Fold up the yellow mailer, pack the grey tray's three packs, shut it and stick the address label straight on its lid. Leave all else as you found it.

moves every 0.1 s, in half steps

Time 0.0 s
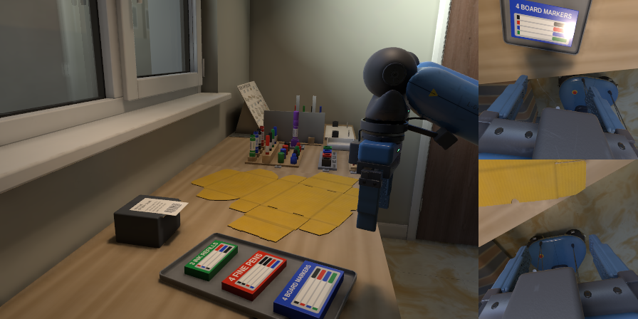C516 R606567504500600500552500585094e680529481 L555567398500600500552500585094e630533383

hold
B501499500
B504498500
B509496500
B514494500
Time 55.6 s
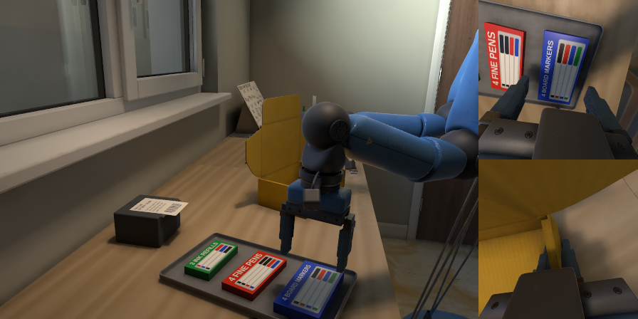C516 R557602542466590529565500576014e657546526 L531587397497600499586502449089e605547426

hold
hold
hold
L501542497501500497500
L502576496503500493500
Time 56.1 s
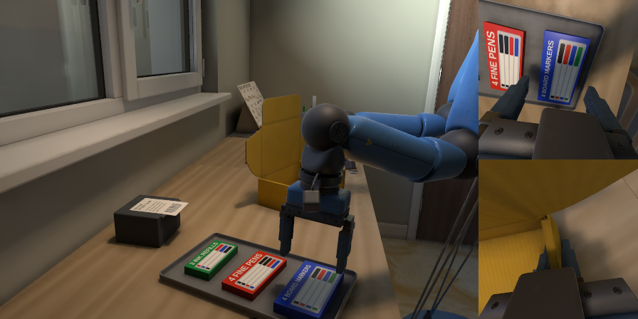C516 R557602542466590528565500576014e657546526 L531590397498600499586502450089e605547426

L502574499
L500552500
L500532500
L500518500
L498508501
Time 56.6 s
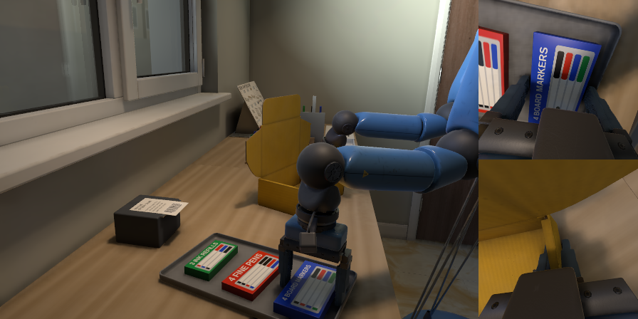C516 R557602542466590528565500576014e657546526 L531603397500600500586500450089e606547426

hold
hold
L500500500499500498496
hold
hold
hold
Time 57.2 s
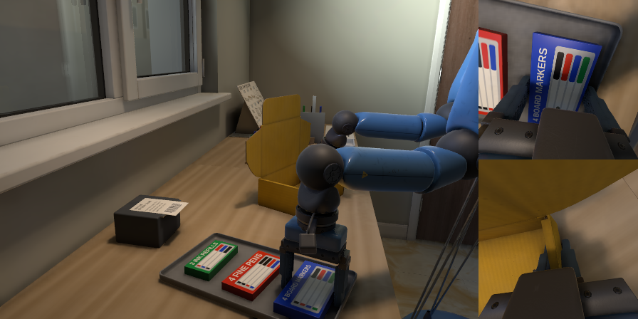C516 R557602542466590528565500576014e657546526 L531603397500600500586500450085e606547426

L498500501500500500496
hold
L498500501500500500496
hold
L500500500500500500496
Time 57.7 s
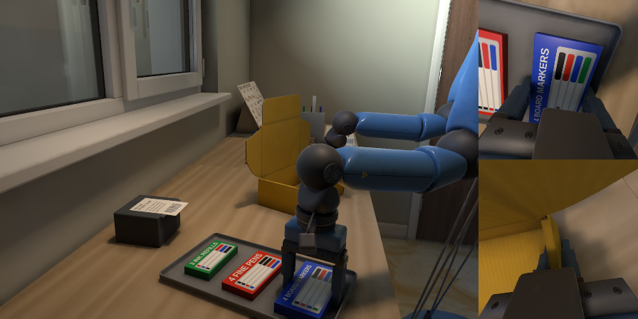C516 R557602542466590528565500576014e657546526 L531603397500600500586500450078e606547426

hold
L498500501500500500496
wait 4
L500500500
hold
hold
L500500500
hold
hold
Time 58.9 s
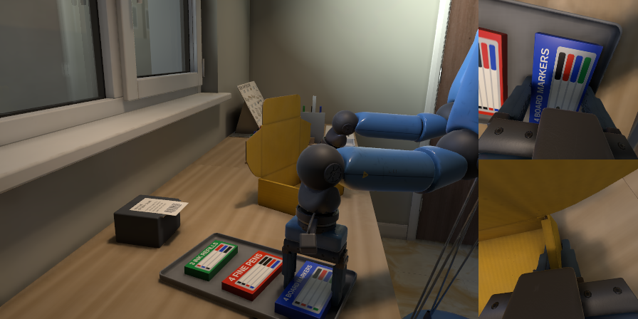C516 R557602542466590528564500576014e657546526 L531603397500600500586500450076e606547426

L500452500
L498404501
L497386507496500509500
L493392519494500520500
L484420550494504520500
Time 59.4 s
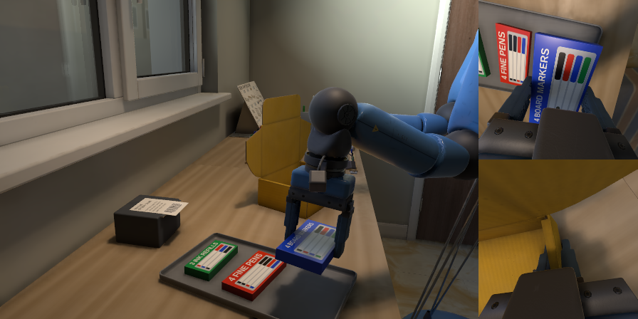C516 R557602542466590528565500576014e657546526 L531579400490599497586507449076e607547427

L477450583497506514500
L472476602501506509500
L468492607505508504500
L469500609504508500500
L469502609504506500500
